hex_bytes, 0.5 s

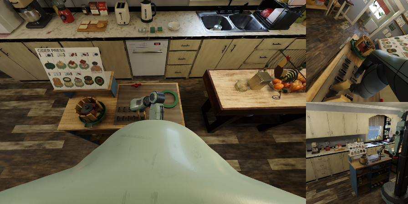R -112 763 362, -5 98 17, -100 -6 4, 9, tips 19 36 149, 21 76 150, 8 52 90, -14 49 80. Base. Camera 1743, 0 87 50, 100 0 0

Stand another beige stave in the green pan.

8507DB996800800800EC8800800800800800800800800800800800800800800800
